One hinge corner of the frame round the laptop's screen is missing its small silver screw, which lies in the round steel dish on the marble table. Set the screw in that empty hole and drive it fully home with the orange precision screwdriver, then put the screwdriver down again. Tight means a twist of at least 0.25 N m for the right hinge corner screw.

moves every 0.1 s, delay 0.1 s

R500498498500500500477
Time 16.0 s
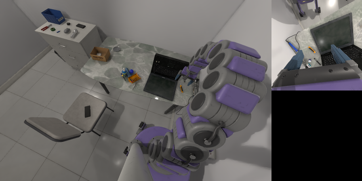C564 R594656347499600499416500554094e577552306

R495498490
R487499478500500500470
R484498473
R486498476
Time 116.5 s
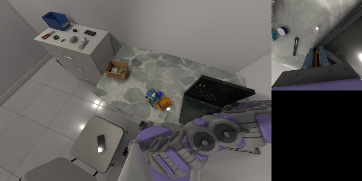C564 R688685299510596526413521455019e639585264

R499494499
R499495498
R499496498
R498497497
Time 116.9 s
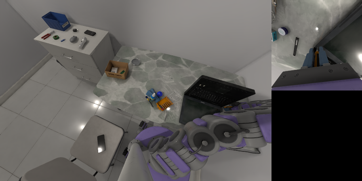C564 R687684298510596525413520455019e638584265

hold
hold
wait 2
R499499500
R499499500499500500500
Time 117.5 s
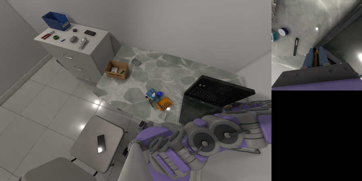C564 R687684298510596525413520456019e638584264

R499500500
hold
hold
R499499499
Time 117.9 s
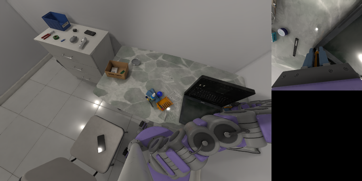C564 R687684298510597524413520455019e638584264

R499500499
hold
R499498500
hold
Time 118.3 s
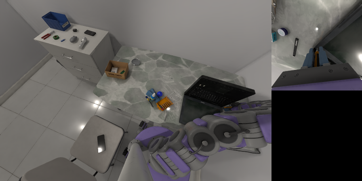C564 R687684298510596524413520455019e638585264

hold
hold
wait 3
R499500500
R499501500500499500500
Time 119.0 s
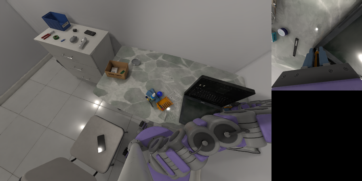C564 R687684298510597524413520455019e638585265

R499501500
R499501500500500500500
hold
hold
R500504501
